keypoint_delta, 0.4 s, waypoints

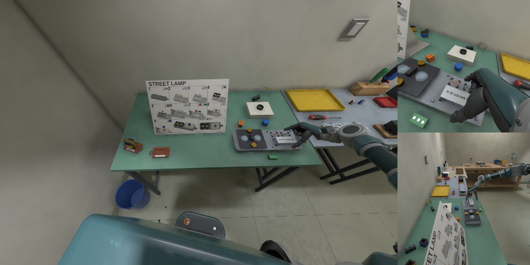R 471 578 373, -41 91 1, -1 -2 100, 64, tips 15 -8 124, 16 98 126, 6 44 75, -10 40 66, -21 39 60. Base. Camera 1511, 0 82 57, 100 0 0

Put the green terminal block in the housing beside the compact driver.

R486487466491500543516501496t500517501i499487499m500500501r500499500l500500500 B501500500
